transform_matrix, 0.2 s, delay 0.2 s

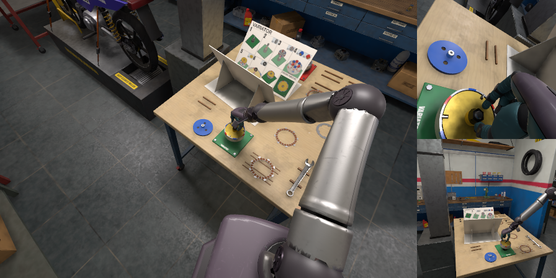R 600 250 106, -1 0 -100, 65 76 0, 11, tips 14 27 124, 15 65 125, 7 43 74, -10 40 66, -21 39 60. Base. Camera 9 177 912, 50 18 -85, 34 -94 0
matrix: -0.763 0.646 -0.006 0.600 0.646 0.763 -0.001 0.250 0.004 -0.005 -1.000 0.106; gripper: 0.011; thumb: 0.014 0.027 0.124; index: 0.015 0.065 0.125; middle: 0.007 0.043 0.074; ring: -0.010 0.040 0.066; little: -0.021 0.039 0.060
base: 0.000 0.000 0.000

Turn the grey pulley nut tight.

matrix: -0.762 0.647 -0.004 0.578 0.647 0.762 0.000 0.247 0.003 -0.003 -1.000 0.107; thumb: 0.016 0.029 0.124; index: 0.015 0.066 0.125; middle: 0.006 0.043 0.074
